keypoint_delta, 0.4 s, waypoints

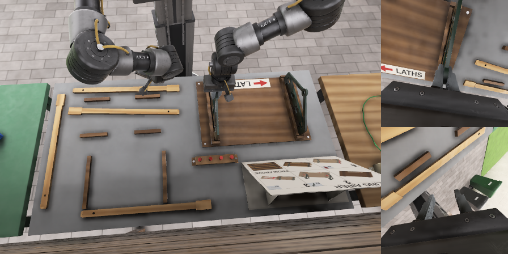R -188 785 547, -48 75 46, -83 -56 5, 48. L 117 761 429, 0 100 0, -100 0 -7, 8. Base. Camera 920, 2 93 36, 100 -2 0

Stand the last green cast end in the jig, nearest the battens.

R500502533492510472492531415 L500497501507500499491500498 B500500500
